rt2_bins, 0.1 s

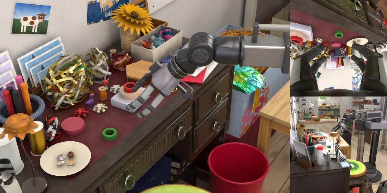R 444 -723 896, 34 -62 -71, 88 48 0, 70, tips 18 -43 147, 18 43 147, -18 43 147, -18 -43 147. Camera 1237 -61 1627, -64 -51 -57, -60 80 -4

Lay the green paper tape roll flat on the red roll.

0 128 128 120 128 128 128 113 128 128 128 128 128 128 128 128 128 128 128 128
